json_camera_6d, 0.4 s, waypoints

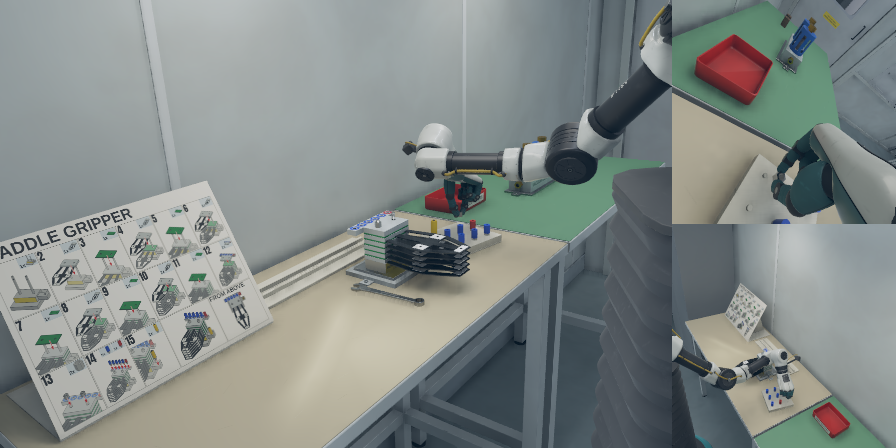R 312 -33 1493, 8 94 33, 77 -26 58, 2, tips 15 35 123, 16 59 124, 7 45 63, -10 43 56, -22 42 51. Base. Camera 1394, -7 -94 -33
{"arm": {"position": [0.312, -0.033, 1.493], "rotation": [-0.636, -0.205, 0.744, 0.768, -0.264, 0.584], "gripper": 0.002, "thumb": [0.015, 0.035, 0.123], "index": [0.016, 0.059, 0.124], "middle": [0.007, 0.045, 0.063], "ring": [-0.010, 0.043, 0.056], "little": [-0.022, 0.042, 0.051]}, "base": [0.000, 0.000, 0.000]}

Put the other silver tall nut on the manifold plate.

{"arm": {"position": [0.278, -0.054, 1.459], "rotation": [-0.950, -0.020, 0.311, 0.300, -0.328, 0.896], "gripper": 0.000, "thumb": [0.016, 0.044, 0.120], "index": [0.017, 0.050, 0.121], "middle": [0.007, 0.044, 0.063], "ring": [-0.010, 0.042, 0.057], "little": [-0.022, 0.042, 0.051]}, "base": [0.000, 0.000, 0.000]}
